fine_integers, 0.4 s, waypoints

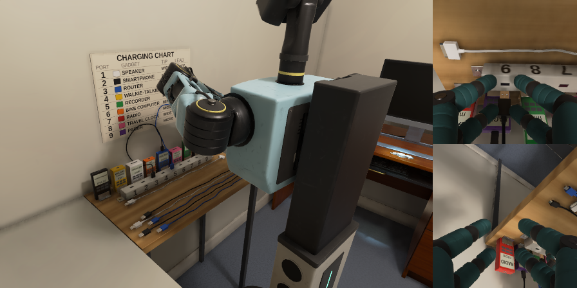R 427 -327 138, 30 28 -91, -69 73 0, 27, tips 19 -22 131, 19 22 131, -19 19 131, -19 -18 131. L 481 -117 79, 38 5 -92, -16 99 -1, 17, tips 19 17 132, 19 -16 131, -19 -15 131, -19 13 130. Base. Camera -322 557 579, 68 -60 -42, -65 -76 5
42700,-32680,13789,-10114,25408,2146,2737,1857,-2175,13083,1857,2181,13115,-1857,1859,13065,-1857,-1812,13067,48120,-11664,7903,-2187,27398,323,1716,1851,1705,13165,1857,-1631,13096,-1857,-1455,13054,-1857,1283,12970,0,0,0

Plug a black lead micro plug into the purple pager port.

42708,-32772,13730,-10164,25468,2115,2746,1856,-2171,13086,1857,2171,13119,-1857,1855,13070,-1857,-1857,13047,48501,-11562,6839,-2167,27325,225,1712,1857,1622,13145,1857,-1693,13097,-2257,-349,12646,-1857,200,12554,3,-9,-3
